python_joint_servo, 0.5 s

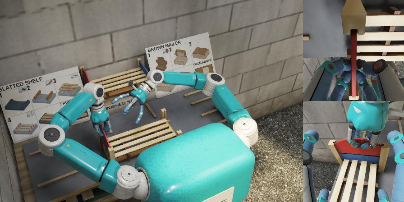R joints 91 32 -59 88 129 -52 105, 416 120 255, -26 85 -45, 64 -20 -74, 126, tips 0 -70 123, 69 0 123, 0 69 123, -70 0 123. L joints 103 67 -79 103 -58 100 12, 403 240 186, -25 1 -97, 65 -74 -18, 5, tips 0 10 123, 9 0 123, 0 -9 122, -10 0 123. Torso joints 350. Base. Camera -638 501 1293, 68 -33 -66, -45 -89 -2
right.servo_j([1.591, 0.558, -1.023, 1.528, 2.248, -0.905, 1.831])
right.gripper.move(0.126)
right.move_thumb(0.000, -0.070, 0.123)
right.move_index(0.069, 0.000, 0.123)
right.move_middle(0.000, 0.069, 0.123)
right.move_ring(-0.070, 0.000, 0.123)
left.servo_j([1.802, 1.163, -1.377, 1.792, -1.009, 1.744, 0.206])
left.gripper.move(0.005)
left.move_thumb(0.000, 0.010, 0.123)
left.move_index(0.009, 0.000, 0.123)
left.move_middle(0.000, -0.009, 0.122)
left.move_ring(-0.010, 0.000, 0.123)
torso.move(0.350)
base.move(0.000, 0.000, 0.000)

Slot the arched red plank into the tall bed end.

right.servo_j([1.591, 0.575, -1.026, 1.541, 2.239, -0.917, 1.823])
right.gripper.move(0.113)
right.move_thumb(0.000, -0.061, 0.123)
right.move_index(0.061, 0.000, 0.123)
right.move_middle(0.000, 0.060, 0.123)
right.move_ring(-0.060, 0.000, 0.123)
left.servo_j([1.796, 1.162, -1.378, 1.798, -1.014, 1.736, 0.209])
left.gripper.move(0.000)
left.move_thumb(0.000, 0.004, 0.119)
left.move_index(0.002, 0.002, 0.119)
left.move_middle(-0.001, -0.002, 0.118)
left.move_ring(-0.003, 0.002, 0.119)
